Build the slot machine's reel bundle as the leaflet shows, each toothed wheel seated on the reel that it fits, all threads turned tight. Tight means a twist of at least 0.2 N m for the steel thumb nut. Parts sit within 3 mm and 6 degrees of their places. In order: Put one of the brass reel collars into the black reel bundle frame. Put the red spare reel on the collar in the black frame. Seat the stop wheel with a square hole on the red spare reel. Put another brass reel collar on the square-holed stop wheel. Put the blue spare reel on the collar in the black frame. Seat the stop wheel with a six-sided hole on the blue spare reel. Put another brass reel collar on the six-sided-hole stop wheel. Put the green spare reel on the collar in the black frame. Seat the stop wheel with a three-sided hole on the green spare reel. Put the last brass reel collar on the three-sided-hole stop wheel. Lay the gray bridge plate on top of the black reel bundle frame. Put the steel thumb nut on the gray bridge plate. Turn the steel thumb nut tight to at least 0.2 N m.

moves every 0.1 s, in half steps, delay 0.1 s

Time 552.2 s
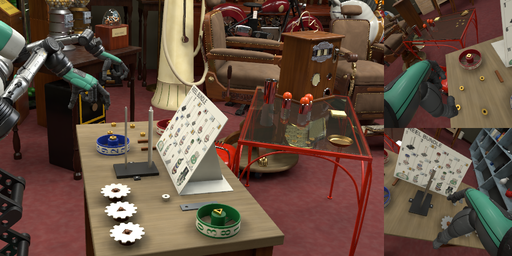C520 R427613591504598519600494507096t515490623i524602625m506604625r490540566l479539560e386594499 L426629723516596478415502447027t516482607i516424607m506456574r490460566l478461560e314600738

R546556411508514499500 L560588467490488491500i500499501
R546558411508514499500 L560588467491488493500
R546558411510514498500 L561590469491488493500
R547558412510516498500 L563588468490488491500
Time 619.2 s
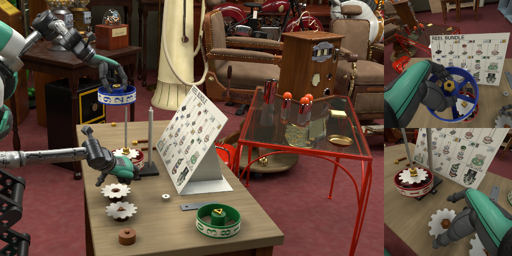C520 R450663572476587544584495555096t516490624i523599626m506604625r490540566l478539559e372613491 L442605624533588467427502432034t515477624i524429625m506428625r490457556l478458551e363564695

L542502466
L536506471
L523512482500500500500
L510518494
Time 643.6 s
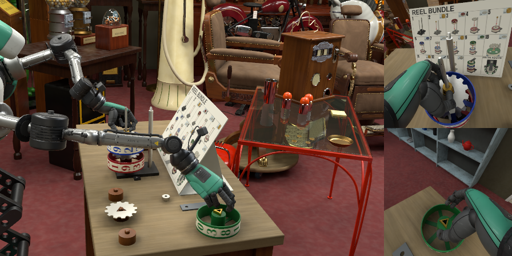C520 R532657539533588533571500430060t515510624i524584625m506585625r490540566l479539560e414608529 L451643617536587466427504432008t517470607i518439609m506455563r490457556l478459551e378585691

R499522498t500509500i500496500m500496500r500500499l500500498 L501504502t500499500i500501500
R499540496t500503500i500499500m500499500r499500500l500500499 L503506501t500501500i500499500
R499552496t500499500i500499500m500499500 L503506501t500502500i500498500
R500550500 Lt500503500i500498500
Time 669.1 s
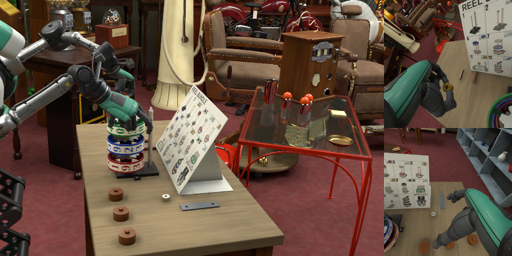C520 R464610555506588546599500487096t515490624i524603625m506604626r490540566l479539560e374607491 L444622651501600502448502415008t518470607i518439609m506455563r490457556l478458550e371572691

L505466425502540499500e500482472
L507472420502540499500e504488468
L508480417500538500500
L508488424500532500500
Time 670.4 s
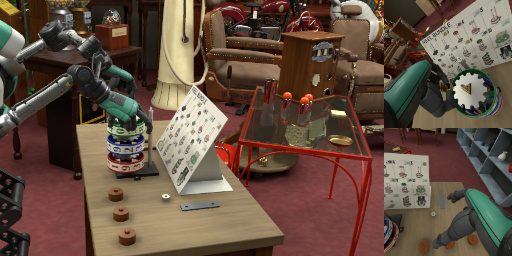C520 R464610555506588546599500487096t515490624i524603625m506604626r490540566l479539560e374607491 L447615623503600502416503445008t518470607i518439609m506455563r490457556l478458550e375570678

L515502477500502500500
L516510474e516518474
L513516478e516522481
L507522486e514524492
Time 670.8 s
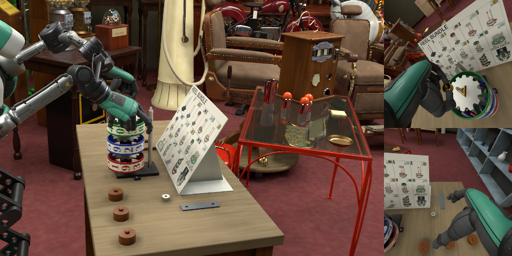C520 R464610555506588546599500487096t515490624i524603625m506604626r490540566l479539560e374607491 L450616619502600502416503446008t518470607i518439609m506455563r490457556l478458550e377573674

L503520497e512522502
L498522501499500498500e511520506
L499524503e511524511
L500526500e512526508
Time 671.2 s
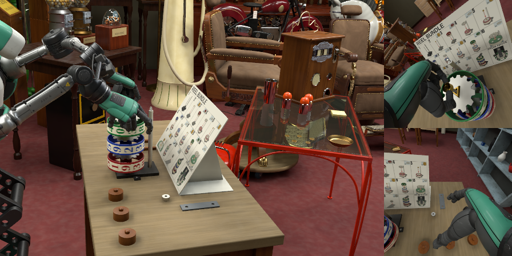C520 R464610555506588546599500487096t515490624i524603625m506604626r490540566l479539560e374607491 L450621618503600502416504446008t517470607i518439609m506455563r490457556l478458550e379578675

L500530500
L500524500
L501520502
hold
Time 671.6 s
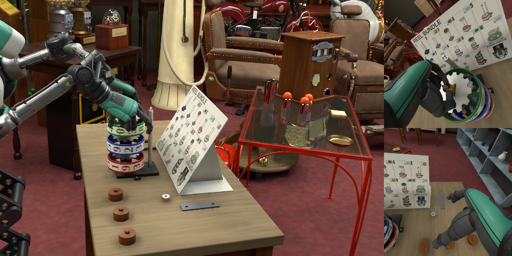C520 R464610555506588546599500487096t515490624i524603625m506604626r490540566l479539560e374607491 L450626618503600502416504446008t517470607i518439609m506455563r490457556l478458550e381581676

L500506500
L500506500
L500506500501500502500
hold
Ri499501500m499493500
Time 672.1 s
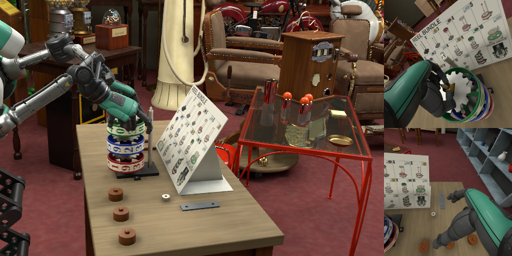C520 R463610555506588546599500487096t515490624i524603625m506604626r490540566l479539560e374607491 L450626618503600502416504446008t517470607i518439609m506455563r490457556l478458550e381581676

Rt501499500i496501500m498470494
Ri493502499m499447473
Rt500498499i493501499m500451456
Ri496501499m499471460
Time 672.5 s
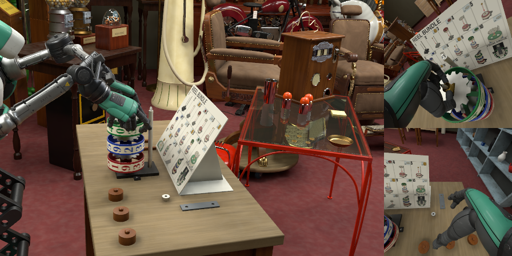C520 R463610555506588546599500487078t515489623i520604625m507562610r490540566l479539560e374607491 L450626618503600502416504446008t517470607i518439609m506455563r490457556l478458550e381581676

Rm500489475
Rt500499500i498501499
Rm501500495
hold
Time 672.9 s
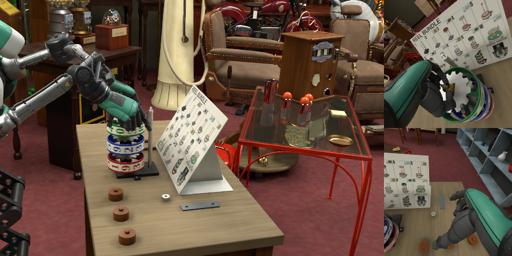C520 R463610555506588546599500487072t515487623i516605624m506543576r490540566l479539560e374607491 L450626618503600502416504446008t517470607i518439609m506455563r490457556l478458550e381581676

hold
hold
hold
hold
hold
Lt499496498
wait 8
L500500500500500500500
hold
hold
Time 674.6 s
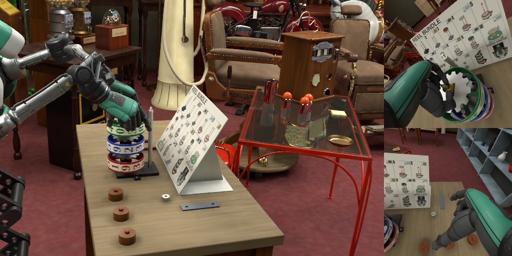C520 R463610555506588546599500487072t515487623i515605623m507544574r490540566l479539560e374607491 L450626618503600502416504446008t517470607i518439609m506455563r490457556l478458550e381581676

hold
L500500500
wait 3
R511510496500506500500t500503501i500490502 L500502500t499497499i502508496
R527524491500514500500t500509501i500484501 L500506500t500499499i501502499
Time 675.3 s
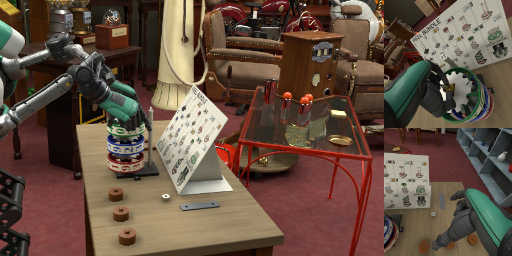C520 R464611555507588546599500486071t515488623i515603624m507544574r490540566l479539560e374607491 L450626618503600502416504446008t517470607i518439609m506455563r490457556l478458550e381581675

R546542486498524501500t500511501i500483495 Lt500501500i500499500
R562556482498530501500t500511500i500486488 Lt500502500
R571566483498536501500t500510498i501488484 L501504502t500503500i499498500
R574572486499538498500t500511492i500496493 L501498502t500503500i499497500
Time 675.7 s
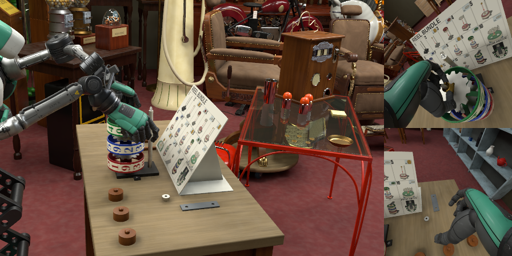C520 R476621552514589544594501467045t515502624i515581613m507544574r490540566l479539560e378606493 L450627618503600502416504446010t517472607i518437609m506455563r490457556l478458550e381582676

R572572493499540498500t501514483i501497494 L497484503t499507500i499492499m500501502r500501502l500501501
R569572496497540499500 L495468509t499507500m500501506r500502504l500501503
R570570502497540499500t500505497i500497497 L485458532497498499500t500503500m500502507r500501503l501502506
R568570509497540499500t499500505i500495498m500500498r500500498l500501498 L474456558497496499500m500501507r500501506l501501504
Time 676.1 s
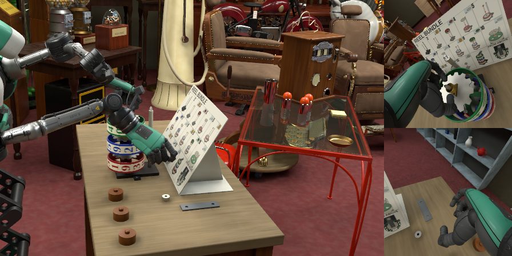C520 R491636550525589538582501443030t516516609i516577608m507544574r490540566l479539560e387605499 L449622620503600502416504446020t516479607i517430608m506457568r490459559l478459554e380580678

R568572518498542501500t500501498i499500500m499500500r499500500l500501500e568490552 L464468583495494498500t500498500m500500506e468484586
R563572524497542499500t499501497i500499499 L459486598492492497500r500500504l501502503e459490598
R563570529497540499500t500498496i500503501m500500501r500500501l500500501 L456500606490490497500r500500502
R561572534497540499500t499498501i500499500 L456506606490490497500r500500502
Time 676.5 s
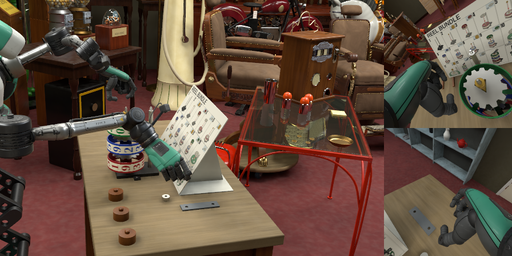C520 R505651554534590528563501423029t515516609i516576607m506544574r490540566l479540559e402604511 L442618639506600497419504441019t517477607i517430608m506457574r490459564l479461558e372578697

R559572539499540498500t501500498i500501501 L457514603490492497500l500500501
R556570542499540498500i500501500 L456520601492492497500r500500502
R547560542498534501500 L458526601492492497500l500499501e429526586
R539550538498528501500 L459530596493492499500e427528576
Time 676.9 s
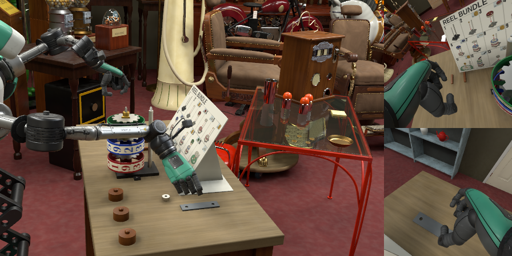C520 R516665562540590518541500409030t516516607i516577608m506544574r490540566l479539560e415608531 L433622659510599491423502436018t517477607i517430608m506457574r490459566l479461559e359583717

R526534528500520500500 L464528583493492499500e434528561
R516524519499514498500 L470526566496494500500e444528548
R508510510499508498500 L480518547496496500500e457518532
R503502503 L486510529e471512520
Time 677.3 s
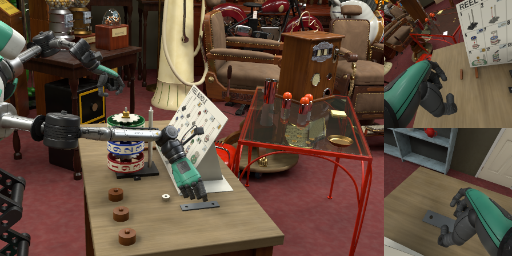C520 R521670566542590513531500405030t516516607i516578607m506544574r490540566l479539560e418612543 L427627673512599487426500433018t517477607i517430608m506457574r490459566l479461559e347589727

L493508514
hold
hold
L500498500
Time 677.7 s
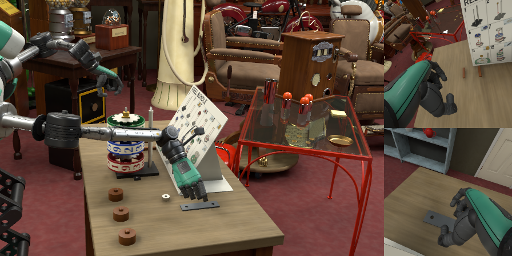C520 R521670566542590513531500405030t516516607i516578607m506544574r490540566l479539560e418612543 L426628675511598487426500433018t517477607i517430608m506457574r490459566l479461559e345590728

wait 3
L500498500
hold
hold
R500514500
R500528500500498500500
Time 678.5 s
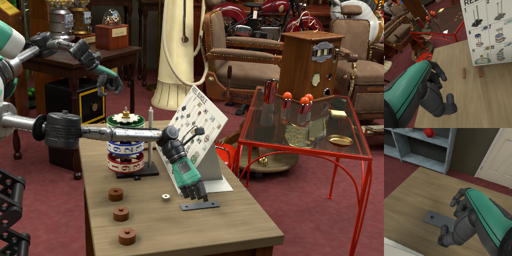C520 R521671566542590513531500405030t516516607i516578607m506544574r490540566l479539560e419613543 L426628675511599487426500433018t517477607i517430608m506457574r490459566l479461559e345589728

R499542498
R499542498
R498536501
R500522500
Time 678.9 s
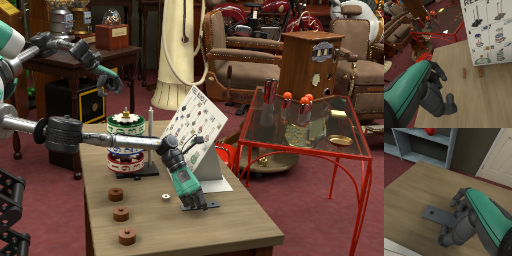C520 R521679566542590514532500405030t516516607i516578607m506544574r490540566l479539560e419617544 L426628675511599487426500433018t517477607i517430608m506457574r490459566l479461559e345590728

R499512498
Rt499500500
hold
Rt499504499i500497500
Rt499505499i500495500
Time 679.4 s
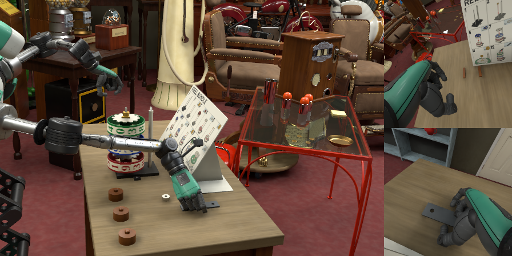C520 R520680566542590514532500405029t517517607i516577607m506544574r490540566l479539560e418617545 L426628675511598487426500433018t517477607i517430608m506457574r490459566l479461559e345590728

Rt499506499
Ri500495500
Rt499498501i500496501
Ri500496501
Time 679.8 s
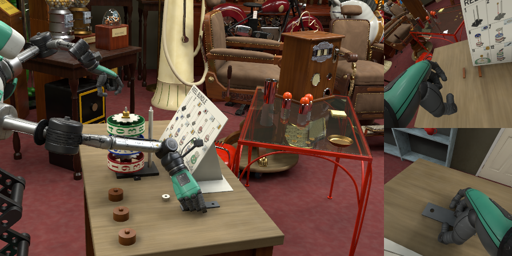C520 R520680566542590514532500405021t517521606i517571607m506544574r490540566l479539560e419617545 L426628675511598487426500433018t517477607i517430608m506457574r490459566l479461559e345590728

Ri501496501
Rt499498500i501495500
Ri501495500
Ri500495500
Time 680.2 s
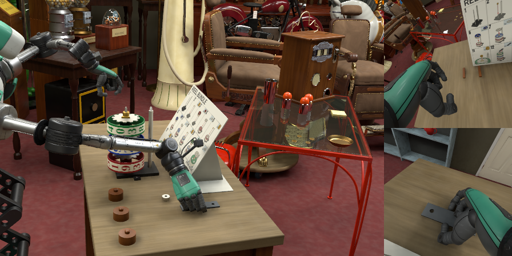C520 R520680566542590514532500405020t517520606i518566608m506544574r490540566l479539560e418617545 L426628675511599487426500433018t517477607i517430608m506457574r490459566l479461559e345590728

Rt499499500i499500500
Rt499503500i500497499m500500499r500500499l500500499
Rm500500498r500500498l500500498
Rm500500497
Rt499503499i501496498r500501498l501500498
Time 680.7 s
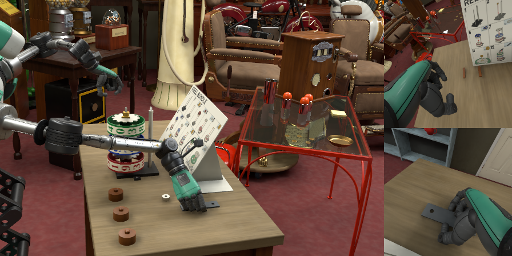C520 R520680566542590514532500405019t517521606i517566608m506544573r490540564l478540558e418617545 L426628675511598487426500433018t517477607i517430608m506457574r490459566l479461559e345590728

Rt499503499i501495498m500500497r500501498
hold
R502502499t499504499i501493497m500500498r500500498l500501498
R502496499e501490504
R502486499t499505498i501491496m500500498r500501498
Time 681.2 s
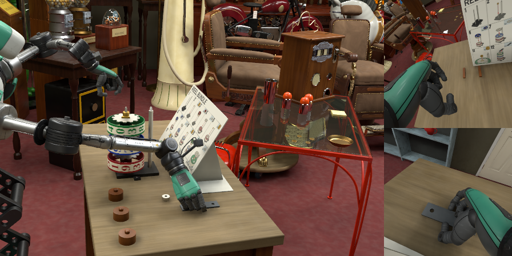C520 R520680566542590514532500405018t518522607i517566608m506544569r490541562l479540556e419617545 L426628675511598487426500433018t517477607i517430608m506457574r490459566l479461559e345590728

R500472500
R496456500t499506497i502490496m500500498r499501498l500500498
R485436500500500500500t499505497i502491496m500500497r499500497
R471422503t499506496i502489495r500501497l500501498
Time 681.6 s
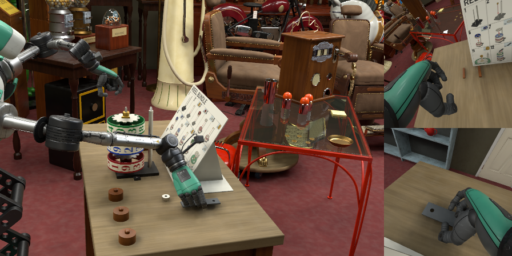C520 R520674566542590514532500405018t517522608i517567608m506544567r490542560l479541554e418612542 L426628675511599487426500433018t517477607i517430608m506457574r490459566l479461559e345589728

R457408506t500508496i502488494m500500497l500501498
R447402508i502487494m500501498r500501498e479448448
R442398510t499509496
R438398516t499510495i502486493
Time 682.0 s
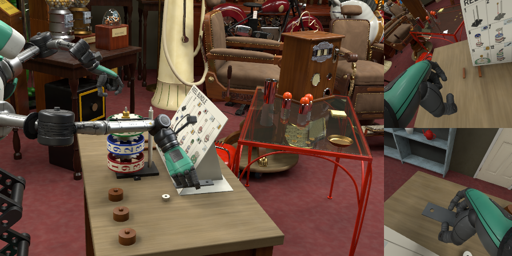C520 R511656567542590514532500405018t518523608i517567608m506545564r490543557l478542552e415603532 L426628675511599487426500433018t517477607i517430608m506457574r490459566l479461559e345589728

R436402523
R435406532500500500500t500511495i503485493
R433414544t500511494l500500499e491464495
R432418555e496464506
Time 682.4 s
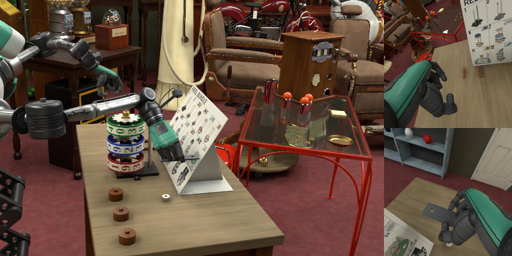C520 R498637572543589514532499405018t517523608i517567608m506545563r490543557l478542552e411596527 L426628675511599487426500433018t517477607i517430608m506457574r490459566l479461559e345589728

R432428566e500466517
R433434574e506468530
R434444582e509472538
R436456588e512470551
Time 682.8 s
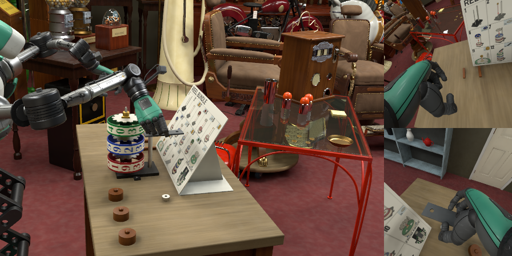C520 R485623585543589514532499405018t517523608i518567609m506545563r490543556l478542551e412590532 L426627675511599487426500433018t517477607i517430608m506457574r490459566l479461559e345589728

R441466595e506456558
R443470596e498440565
R447478588e492438566
R456480578502498499500e488442561 L498498501
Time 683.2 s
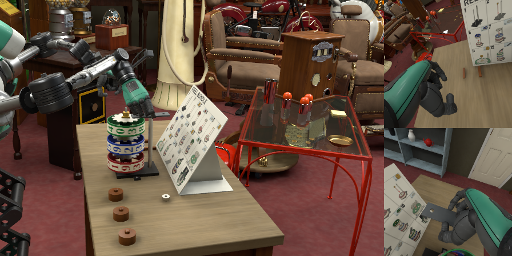C520 R473617603543589513531499405018t517523608i518567609m506545563r490543556l478542551e412580545 L426628675511599487426500433018t517477607i517430608m506457574r490459566l479461559e345590728

R464486562e486452551
R472490548e487464544
R480494536501500502500e490476534
R486494525e493484526
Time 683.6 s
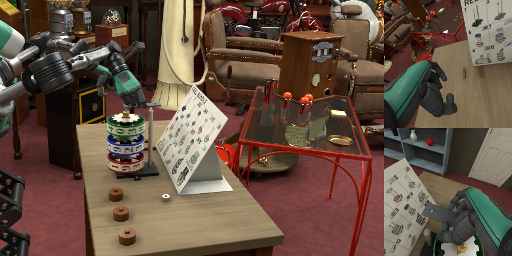C520 R466614615543589514532500405018t517523608i518567609m506545563r490543556l478542551e410572554 L426628675511599487426500433018t517477607i517430608m506457574r490459566l479461559e345589728

R492496512e493488509
hold
hold
hold
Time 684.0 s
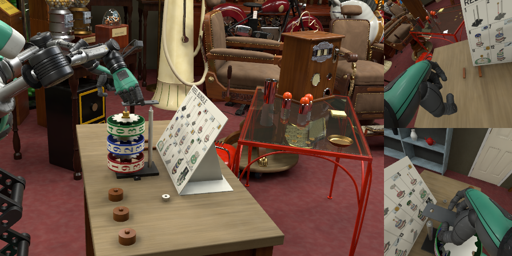C520 R465614618543589514532500405018t517523608i518567609m506545563r490543556l478542551e409570555 L426628675511599487426500433018t517477607i517430608m506457574r490459566l479461559e345589728

R496502510
R491506521501502502500e498494522
R490510523e494488528
R490512519501502502500e494490524
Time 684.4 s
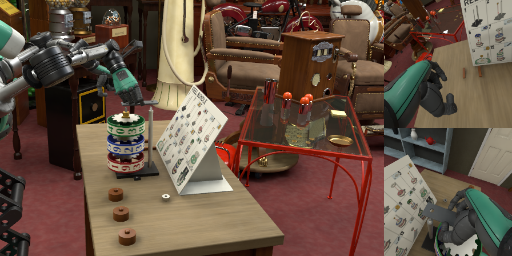C520 R464615620542590514531500405018t517523608i518567609m506545563r490543556l478542551e408569558 L426628675511599487426500433018t517477607i517430608m506457574r490459566l479461559e345589728

R494512511
R497510503
R500506500
hold
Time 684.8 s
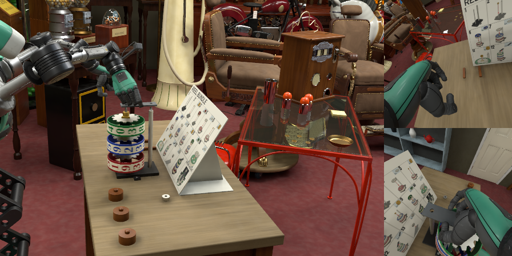C520 R463618622542590514531501405018t517523608i518567609m506545563r490543556l478542551e408569560 L426628675511599487426500433018t517477607i517430608m506457574r490459566l479461559e345589728

hold
hold
R499500498498500501500
R499504498496502501500
R499506498
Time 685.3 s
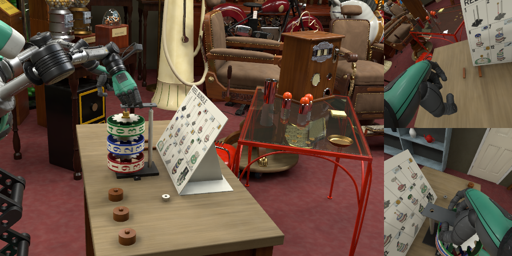C520 R463618622541590513531500405018t517523608i518567609m506545563r490543556l478542551e408570561 L426628675511599487426500433018t517477607i517430608m506457574r490459566l479461559e345589728

R498508501
R499508498
R499510498
R499512498
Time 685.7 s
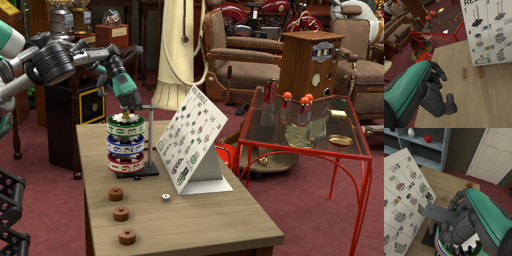C520 R463620622541590512530499405018t517523608i518567609m506545563r490543556l478542551e409570561 L426628675511599487426500433018t517477607i517430608m506457574r490459566l479461559e345589728

R498514501
hold
hold
R500500500
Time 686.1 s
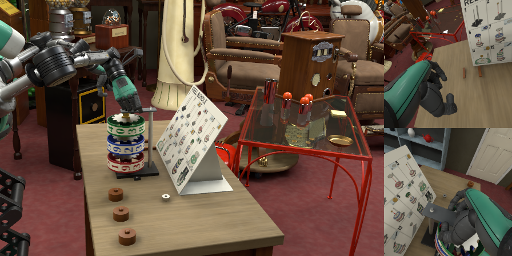C520 R463622622541590512530499405018t517523607i518567609m506545563r490543556l478542551e409571561 L426628675511599487426500433018t517477607i517430608m506457574r490459566l479461559e345589728

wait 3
Rt500506498i501492497
Rt500500501i500499500
Rt500499500i500501500
Rt500498500i500502500
Rt500497500i500503500
Rt500496500i500503500
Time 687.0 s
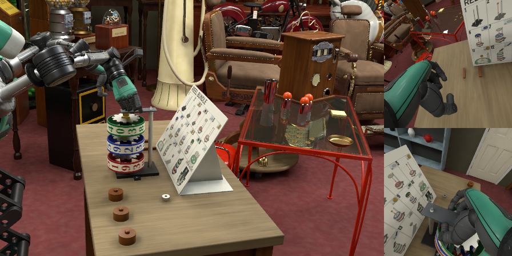C520 R463622622541590512530499405021t518521608i518569609m506545563r490543556l478542551e410571561 L426628675511599487426500433018t517477607i517430608m506457574r490459566l479461559e345589728

Rt498493500i499508499m500499504r500499502l501499503
Rt498496499m500498507r500498506l500499503
Rt499499499i499505499m500498508l501498506
Rm500500506r500499503
